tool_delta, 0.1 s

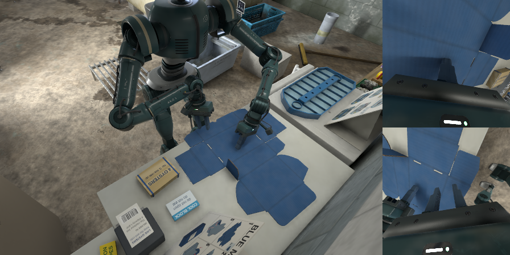R 87 723 614, 26 94 -24, -86 34 38, 30. L 249 786 554, -27 89 -36, -71 -44 -55, 0. Base. Camera 802, 3 77 64, 100 -4 0

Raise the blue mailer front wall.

R458523509515509531500 L495497505501498500500 B500500500
